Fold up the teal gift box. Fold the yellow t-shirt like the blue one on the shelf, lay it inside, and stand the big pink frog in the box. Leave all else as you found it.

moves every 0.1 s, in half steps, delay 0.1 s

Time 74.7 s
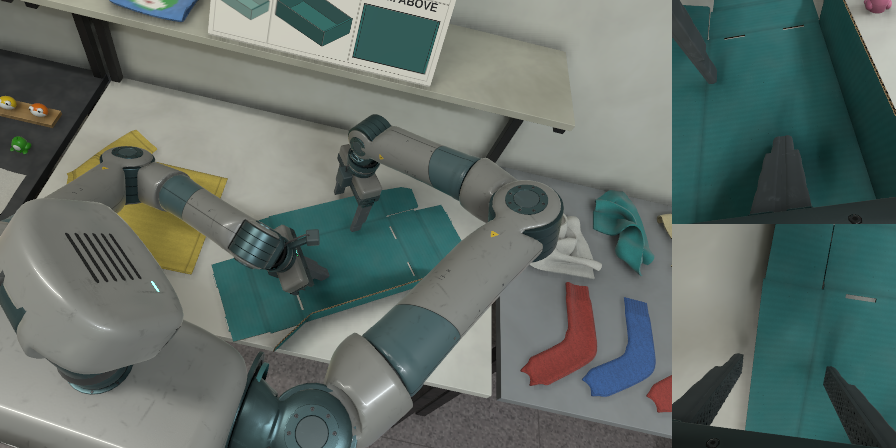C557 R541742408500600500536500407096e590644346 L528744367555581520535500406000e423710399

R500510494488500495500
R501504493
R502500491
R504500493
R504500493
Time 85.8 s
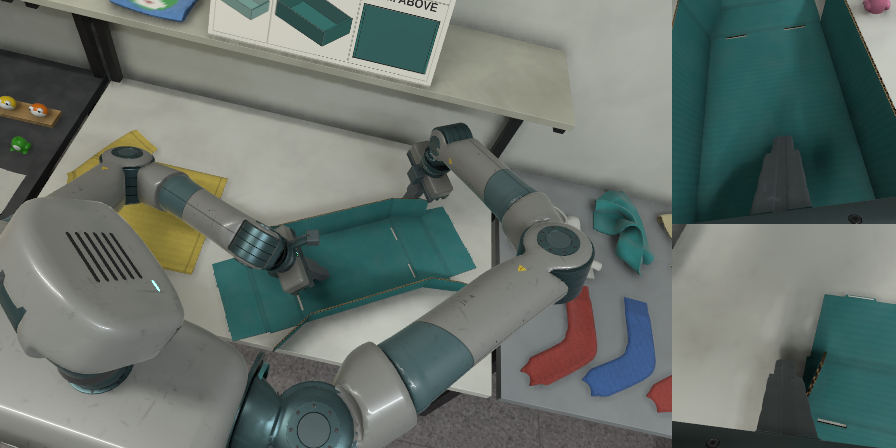C557 R580742419496599513535514407000e602650331 L528744366556581520534500406000e422710399

R510498434484500494500e508484485
R500498433484500494500
R487498438488500495500
R478500441490500496500
R468498445
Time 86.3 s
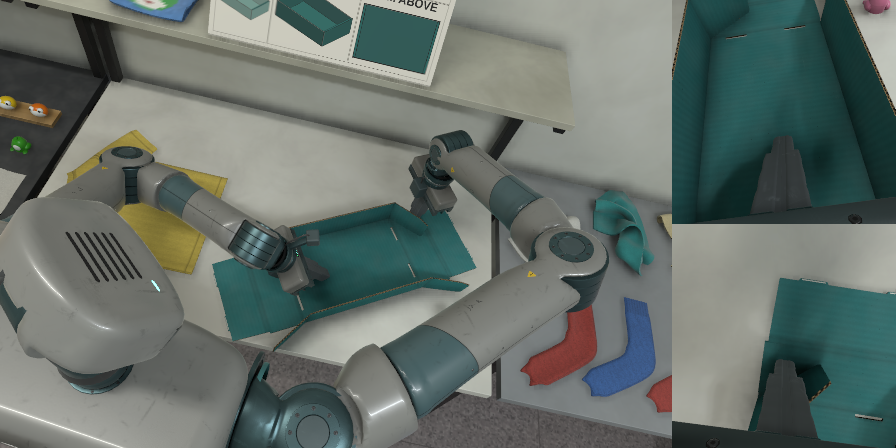C557 R581742405499600502535503406000e605647327 L528744366556581520534500406000e422710399

R460498452
R455498458
R451498462
R450498472
R450498481
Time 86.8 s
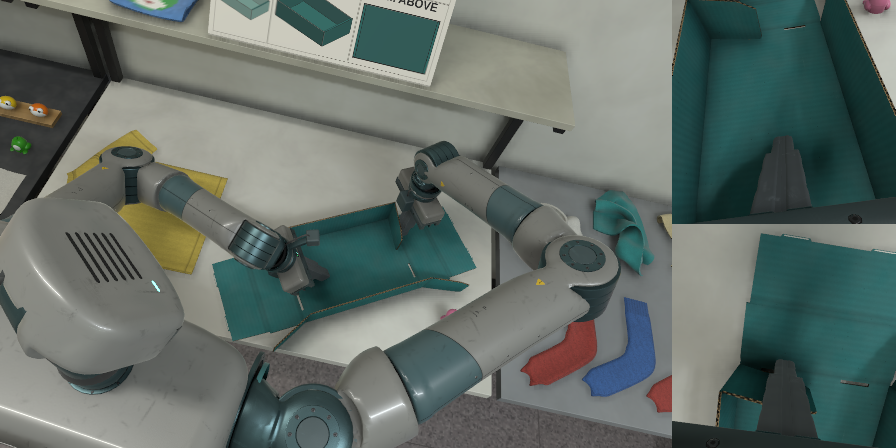C557 R572742396500600501535501406000e607646323 L528744366556581520534500406000e422710399

R454498492e487494521
R457498497e486492522
R458500503
R459500507
R465500509
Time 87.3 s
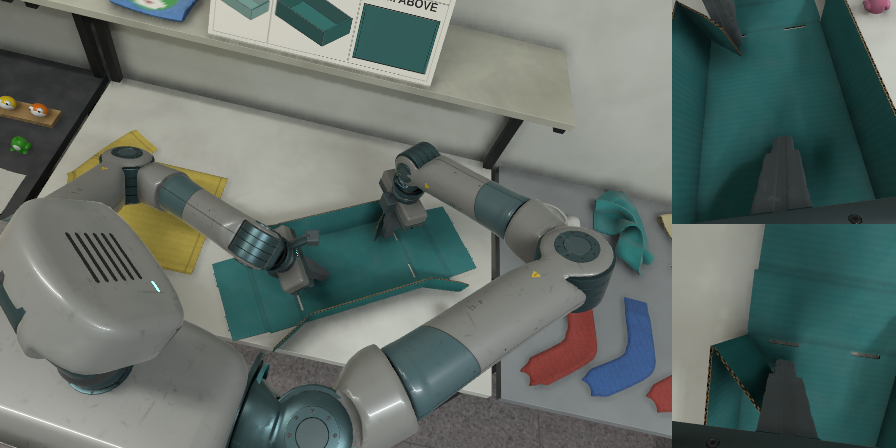C557 R563742394500600501535500406000e605644326 L528744366556581520534500406000e422710399

R472498508
R482498505
hold
hold
hold
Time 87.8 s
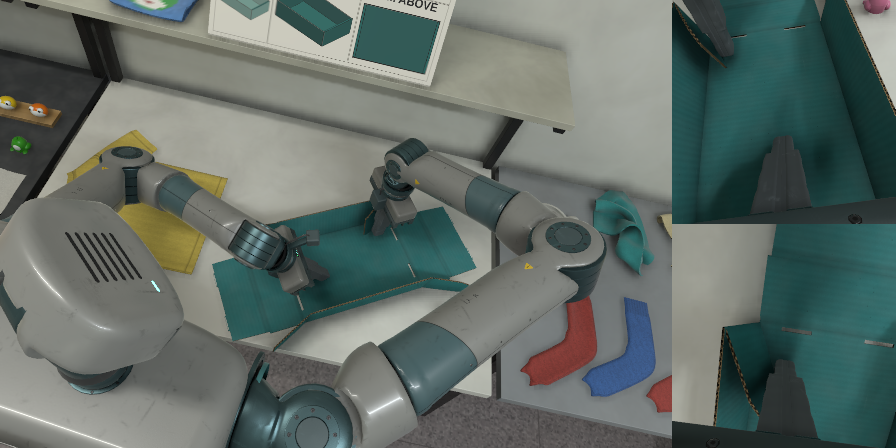C557 R559742396500600500535500406000e603644329 L528744366556581520534500406000e422710399

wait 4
R504498498
R515498498
R535496496
R551496497
R568496498
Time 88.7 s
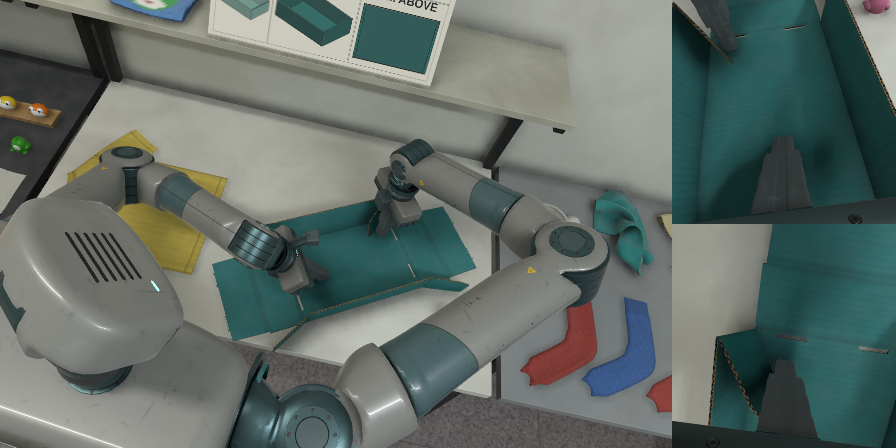C557 R563742395500600500535500406000e604644328 L528744366556581520534500406000e422710399

R580494503
R590494504e515504473
R597492502
R598492485
R595494464
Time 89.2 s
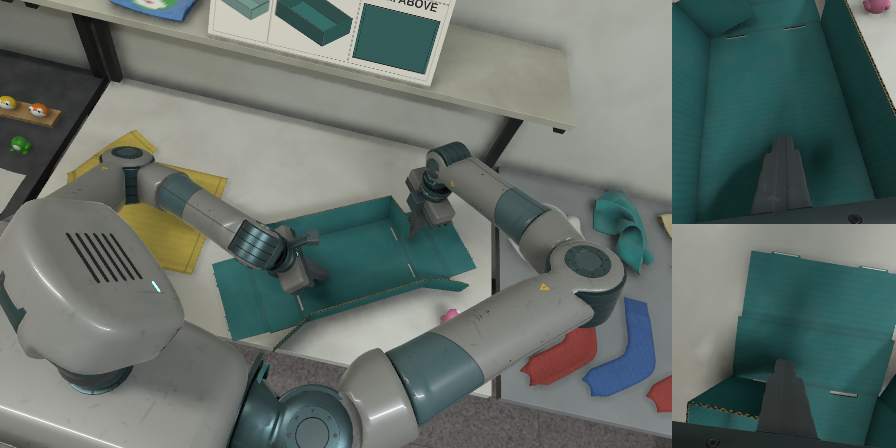C557 R581741396500600500535501406000e608645321 L528744366556581520534500406000e422710399

R593494445
R587496440
R576496444e524506436
R561496452e516500451
R543496466e510500467
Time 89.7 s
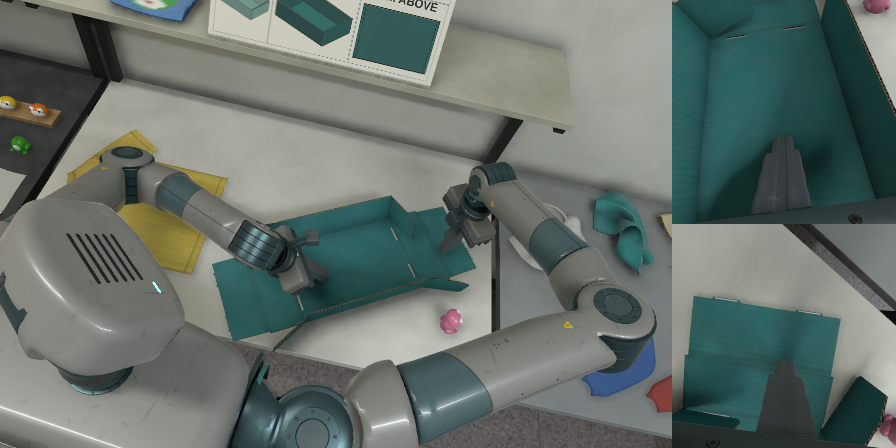C557 R600741385499600501535501406000e615648306 L528744366555581520534500406000e422710399

R528496477
R515498489
R505498494
hold
hold
hold
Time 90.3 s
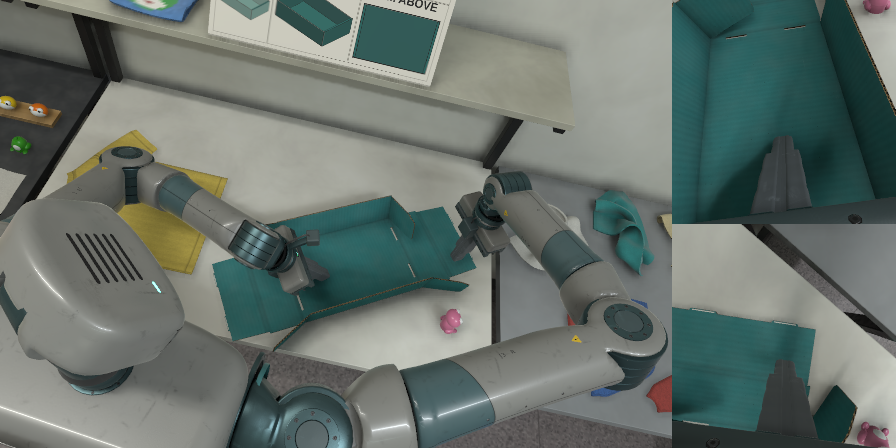C557 R605740381500600501535501406000e616648300 L528744366555581520534500406000e422710399

R504498493
R510500482
R523500464
R535502445
R543502426
R541504414
